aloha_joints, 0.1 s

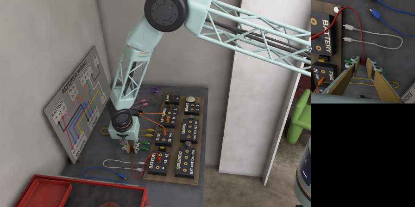R joints 4 67 91 -41 26 -58, 865 -153 28, 1 -29 -96, 100 4 0, 29. Torso joints 332. Base. Camera 528 738 1027, 17 -77 -61, -98 -18 -6
[0.068, 1.170, 1.590, -0.717, 0.448, -1.019, 0.17, 0.332, 0.000, 0.000, 0.000]

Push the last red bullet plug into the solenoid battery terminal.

[0.068, 1.170, 1.590, -0.715, 0.449, -1.020, 0.00, 0.332, 0.000, 0.000, 0.000]
